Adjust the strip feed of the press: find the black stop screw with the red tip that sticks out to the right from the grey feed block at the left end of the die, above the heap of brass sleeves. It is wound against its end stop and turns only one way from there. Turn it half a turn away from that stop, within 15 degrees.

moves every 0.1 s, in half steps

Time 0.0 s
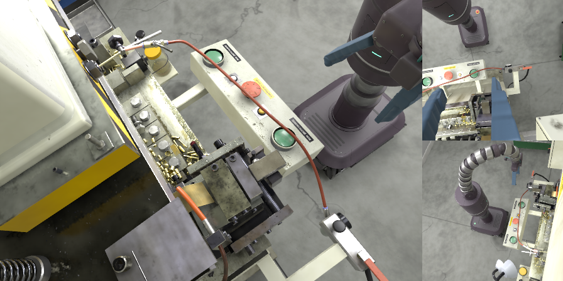C568 R555623304500600501555501417116e577524354

R500496502500500500489
R483502508497496508500
R452512521493488519480
R432516530488482526500
R424512531486480530484
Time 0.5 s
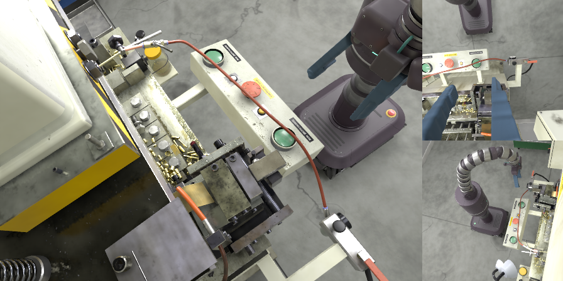C568 R544626308486599494563504423089e578524360

R422514531488480532500
R417512530488478532484
R419512528488478528500
R421516527488476528485
R424514523490474528500
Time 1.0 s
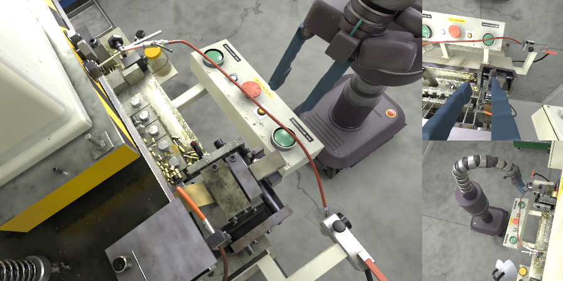C568 R522631315464591479576515437054e577525372

R428512520492474527487
R432516520494472527500
R436516515496470527496
R441518514497470525500
R443516512495470523500
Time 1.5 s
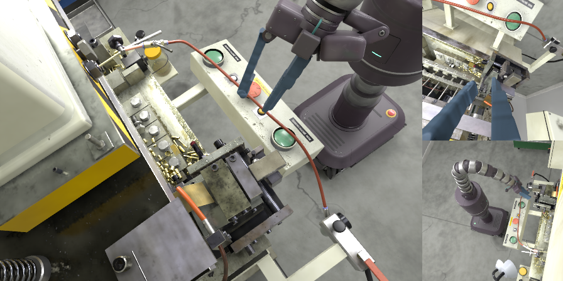C568 R503637319452580464585532459040e571531377

R447516514497468523500
R449520513497468523500
R451522511497468523500
R451522511497468521500
R451520511497468521500
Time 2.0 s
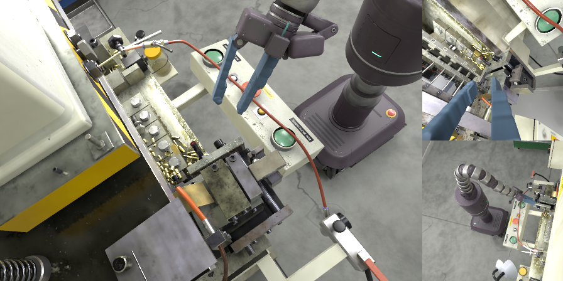C568 R489644322452570448586548485040e559539381

R451520513497468521500
R454526515497468521500
R454528515495466519500
R454530517493466519500
R454536519492464517500
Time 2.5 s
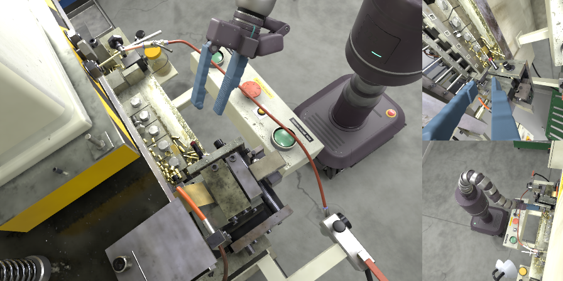C568 R476652325459561432578562509040e541552385

R458536516492464513500
R460540516492464511500
R466546513493464509500
R471548508493464507500
R477546505493464505500
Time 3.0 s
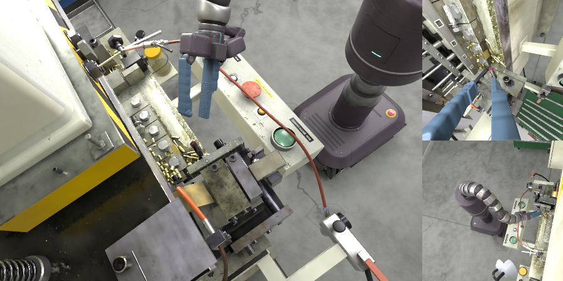C568 R466665328482555418566568531040e518572396

R479546507495466507500
R486532504495476505500
R494514503496490503500
hold
hold
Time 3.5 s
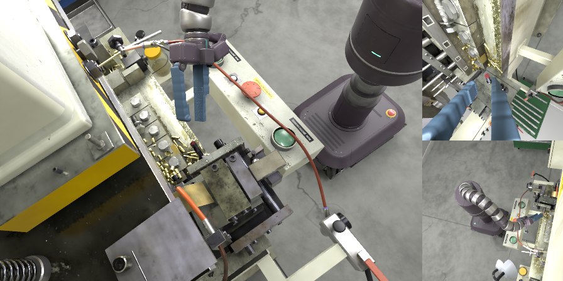C568 R463671329494553415559570539040e507585405

hold
hold
hold
R504494497
hold
hold
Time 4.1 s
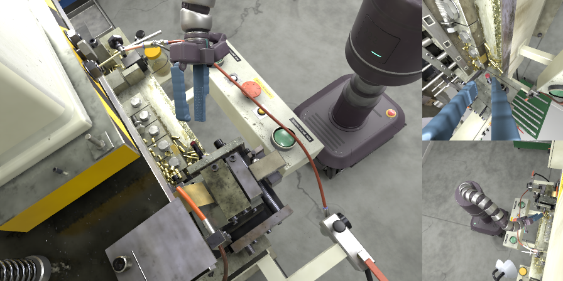C568 R463670329493553415559571539040e508585405

hold
R507508479492500511500
R510520458485500524496
R505524453484500527500
R495518454482500527492
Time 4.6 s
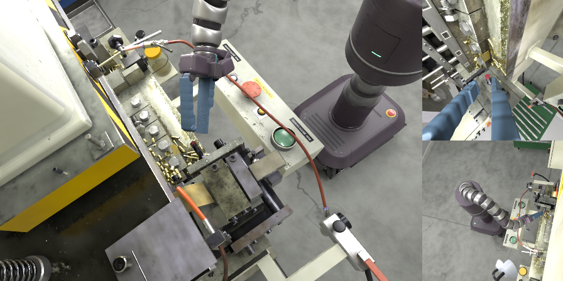C568 R464675320486541410547583531033e508592402

R492516457482500527500
R492510461482500527497
R493508463482500527500
R494504471482502527500
R495500477482502527500
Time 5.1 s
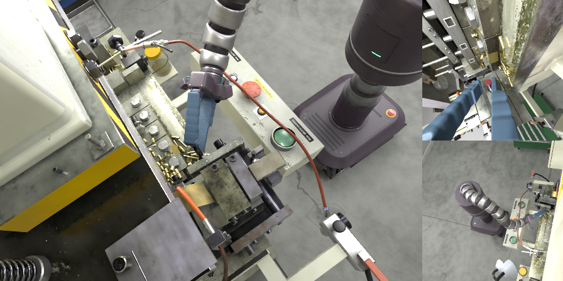C568 R461678310478521405524596516027e505609399

R495498482483502525492
R497488490488500516500
R499484496
R502486498500500502500
R502486498500500502481
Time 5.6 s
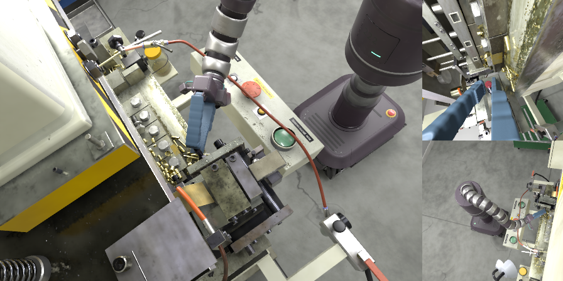C568 R460678308476514404515598510016e504616399

hold
hold
hold
R502486498500500500500
R502488500506500489500
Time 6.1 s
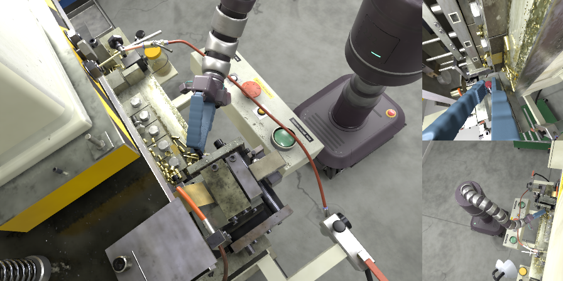C568 R460678308477515404517598511015e504615399

R504488499515500478500
R504490499520500471500
R504490499520500471500
R506490499520500471500
R506490499520500471500
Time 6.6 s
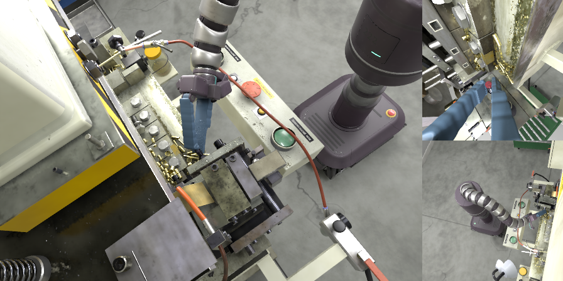C568 R461679309485539409544585529015e506601395

R506490499520500471500
R506490499522500471500
R506490499520500471500
R506490499520500471500
R508490499522500471500
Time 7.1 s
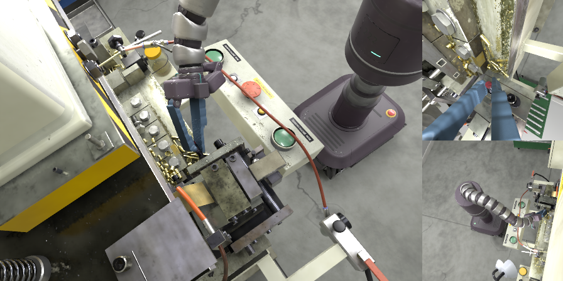C568 R462679310501559419567559544015e503594393

R508490497522500471500
R508490497520500471500
R508488497520500473500
R505488495520500473500
R505490495517500475500
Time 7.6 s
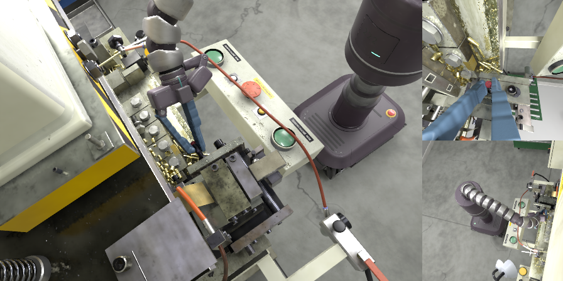C568 R463678311520571433580527553015e496598389

R503494495510500486500
hold
R501496496
hold
R503496495500500502512
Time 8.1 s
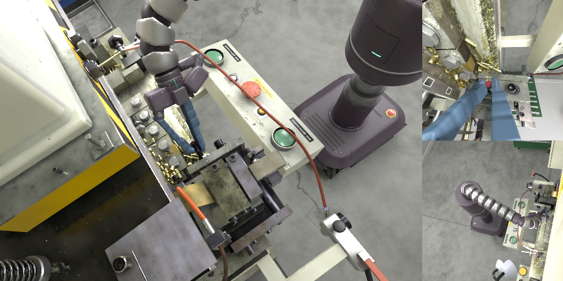C568 R463678311523572435581522554015e495602387

R506498499
R508498503
R507500505
hold
R504500497491498509500
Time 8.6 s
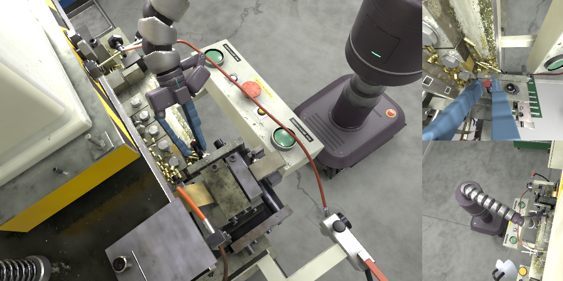C568 R464678311522572434581524554027e495600387

R504500497483498521500
R502498500480500529500
R500498500481502533500
R498500498481502533500
R497498496479500533500
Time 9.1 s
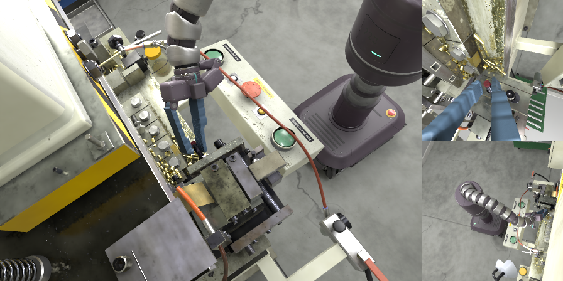C568 R463679310503561421570555546027e502593392

R499498496479500533500
R498496498481500533500
R495494497481500533500
R497496494479500533500
R497496496479500533500
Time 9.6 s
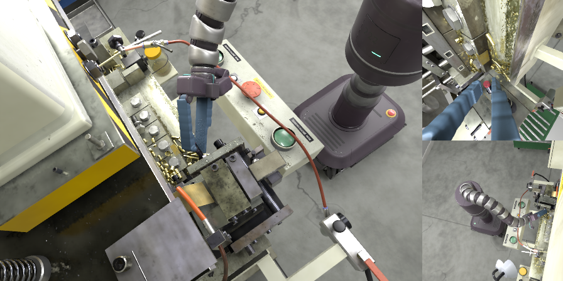C568 R462679310486543411548582531027e507598394

R497494494479500533500
R497494496479500533500
R496494499479500533500
R498494498478498531500
R499492496480498529492
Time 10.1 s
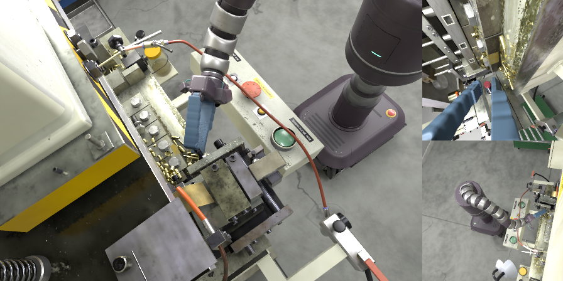C568 R460679309477518404520597514027e507613399

R500488498487500520500
R502486498
R504488497
R504486497498500500481
hold
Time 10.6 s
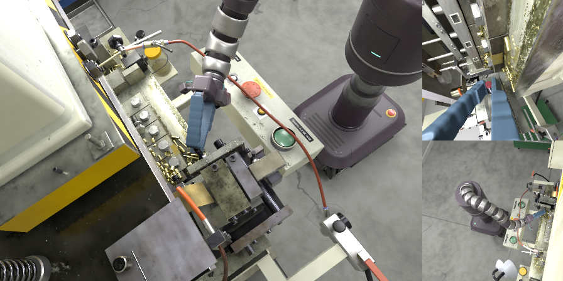C568 R460678309476513404515598510015e506617400

hold
hold
hold
R504488499505498491500
R504490499513498480500
R506490499520500471500
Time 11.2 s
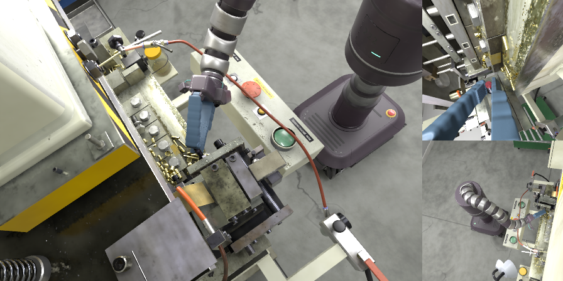C568 R460678309478520405523596515015e507612399

R506490499522500469500
R506490499522500469500
R506490499520500471500
R506490499520500471500
R506490499520500471500
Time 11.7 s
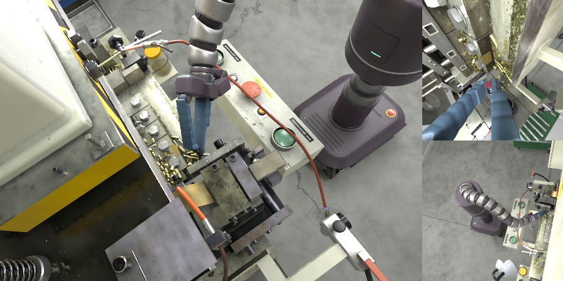C568 R461679309489545411551579534015e506598395

R506490497520500471500
R506490497522500471500
R506490497522500471500
R506490497520500471500
R506488497520500471500
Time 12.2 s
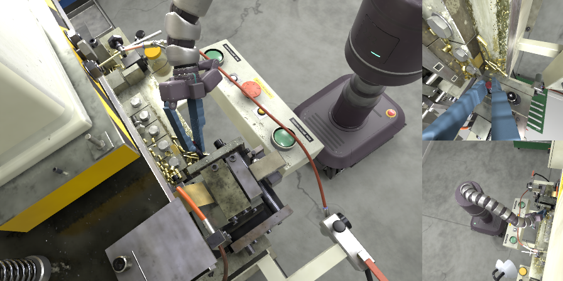C568 R462679310506563423572551547015e501594392

R505488495520500471500
R505488495520500473500
R503490493519500477500
R503494495514500484500
R501496496
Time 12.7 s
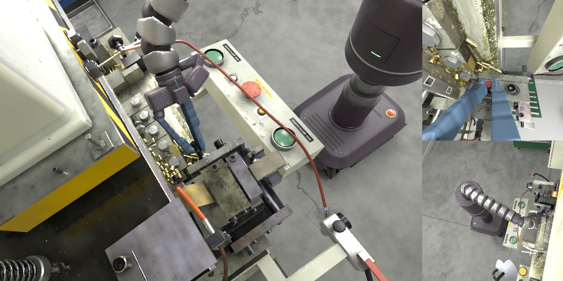C568 R463678311523572435581522554015e495602387

hold
hold
R506498497500500502512
R508498501
R508498501
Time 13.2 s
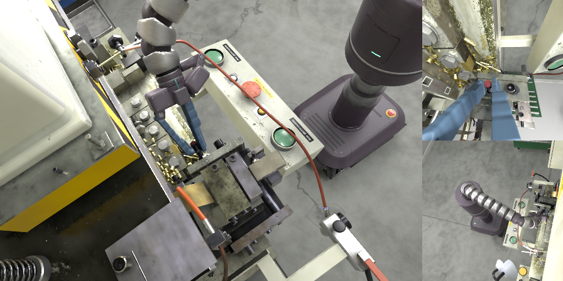C568 R464678310523572435581523554026e495601387

R502498502498500502500
R502498498490500512500
R502498498483500523500
R500500500480500531500
R498500498479500533500
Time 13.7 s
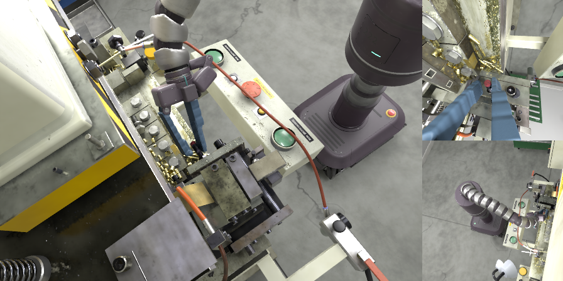C568 R464679310513567427576540551027e499595391

R496498499481502533500
R496496499481502533500
R500498498479500533500e526516514
R497498496479500533500
R497494496479500533500
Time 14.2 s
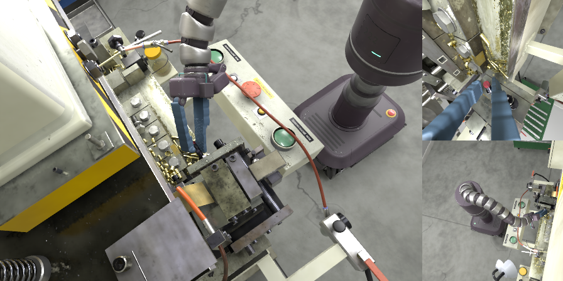C568 R462679310493552415559571539027e506597395

R497494494481500533500
R495494497479500533500
R495494497479500533500e512560529
R498494498477500534500
R499492496476500532500
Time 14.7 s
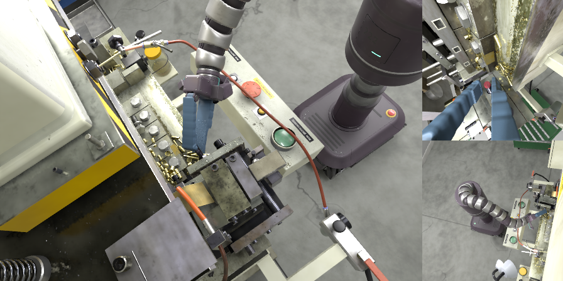C568 R461679309480530407533592522027e511610400

R499492496478500531500
R497488496480500529492e492562527
R500486498486500518500
R502486498
R502488500
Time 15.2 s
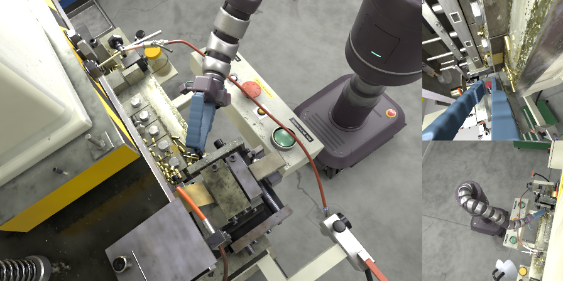C568 R460678308476513404514598510019e510622406

R502488500500500500481
hold
hold
hold
R502488500500500500500
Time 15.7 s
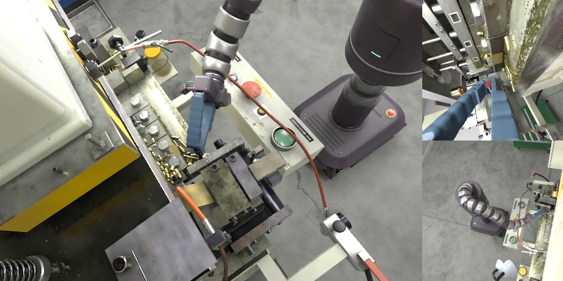C568 R460678308476513404515598510015e510621406

R504490499508500489500
R504490501517500475500
R504490501520500471500
R504490499520500471500
R504490499520500471500
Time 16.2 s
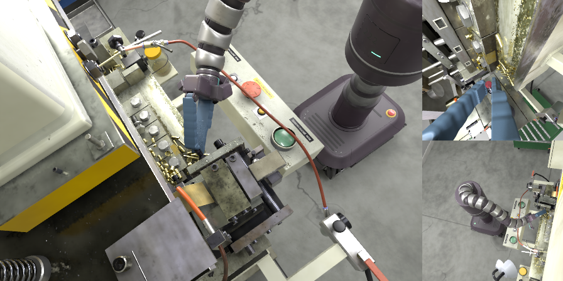C568 R461678309482534408538589525015e510608399

R504490499520500469500
R504490499522500469500
R504490499522500469500
R504490499520500471500
R504490499520500471500
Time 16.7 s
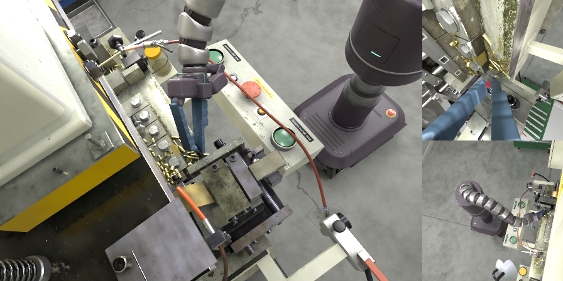C568 R462679310497556417563566541015e506596394

R504490499520500471500
R506490499522500471500
R504490497522500471500
R506488497520500471500
R504488497519500475500
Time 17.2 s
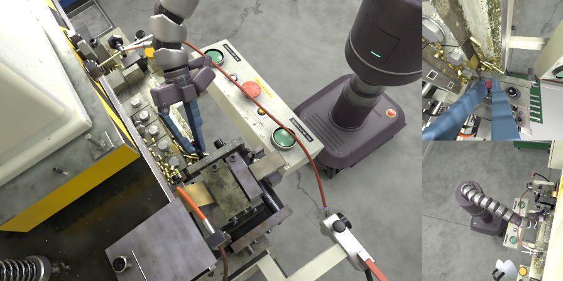C568 R463679310516569430578534552015e498596391

R504490497517500477500
R502494498512500484500
R500496498505500495500
hold
hold
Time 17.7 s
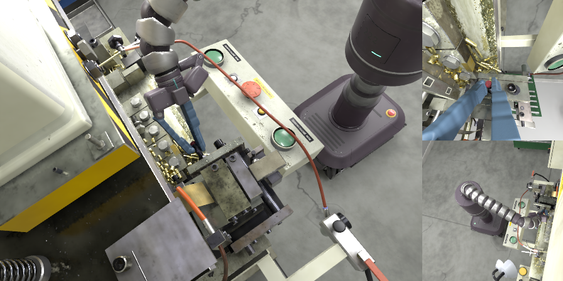C568 R463678311524572435581522554015e494603387

R504498499500500502512
R508498501
R507498503
R503496506
R500484514495500507500
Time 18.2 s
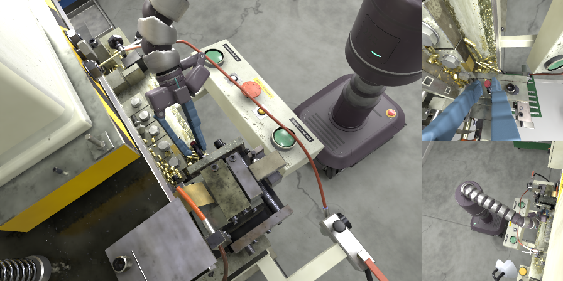C568 R463678311522572434581524554027e495601388

R498468529490500514507
R499458547486500518500
R498452557485500524507
R504452568485500524500
R510456567487498522505
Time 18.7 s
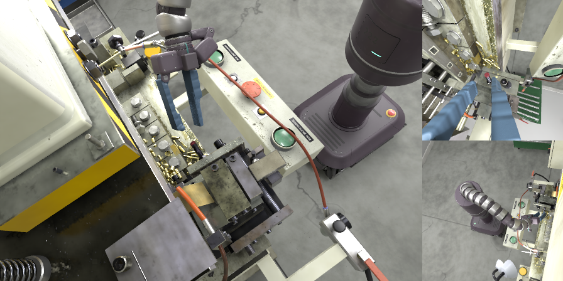C568 R463667326508565424574547548044e502583400

R509462561490498518500
R507468549494498513500
R508484525
R503490506
hold
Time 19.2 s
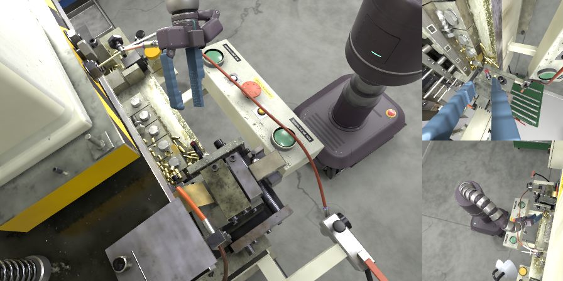C568 R464662335503562422570554546046e506575408

hold
hold
hold
hold
hold
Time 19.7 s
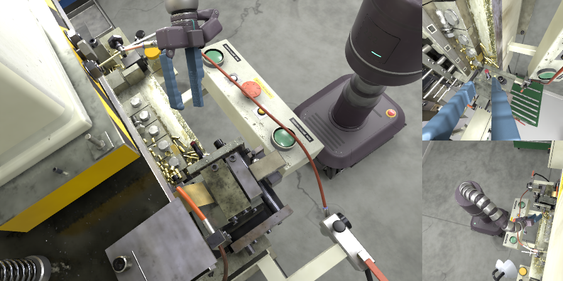C568 R464662335503562422570554546046e506576408

hold
hold
hold
hold
hold
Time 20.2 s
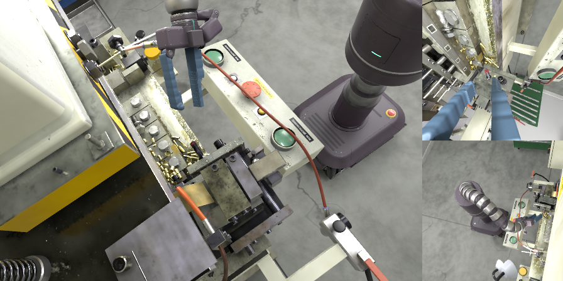C568 R464662335503562422570554546046e506576408

done
